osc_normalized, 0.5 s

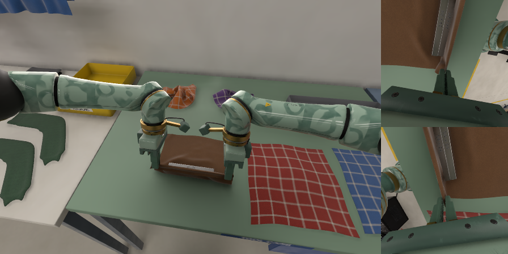R 401 -65 916, -32 -1 -95, 95 -1 -32, 7. L 404 158 917, -33 1 -94, -94 1 33, 3. Base. Head 8 48. Camera 131 11 1409, 66 9 -74, 14 -99 0

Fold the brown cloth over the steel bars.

[0.148, -0.006, -0.057, 0.001, 0.357, -0.001, 0.90, 0.154, -0.010, -0.055, 0.002, 0.357, 0.004, 1.00, 0.000, 0.000, 0.000, 0.000, 0.000]
